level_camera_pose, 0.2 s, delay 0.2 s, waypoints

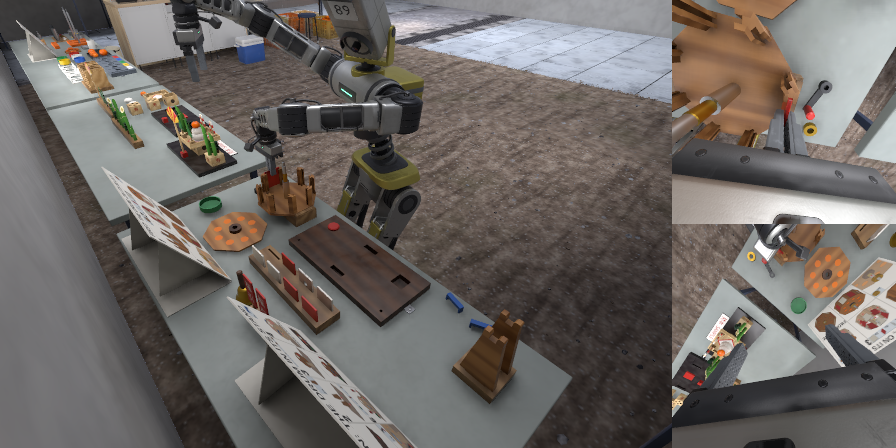R -421 328 1149, 0 100 0, 9 0 -100, 110. L -244 683 1151, 1 100 0, -65 0 76, 4. Base. Camera 800, -1 63 78, 100 1 0
R395582537500600500509500400110 L439671538501600500435500576004 B500500500

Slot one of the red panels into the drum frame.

R395582537500600500510500400110 L439673538501600501435500576000
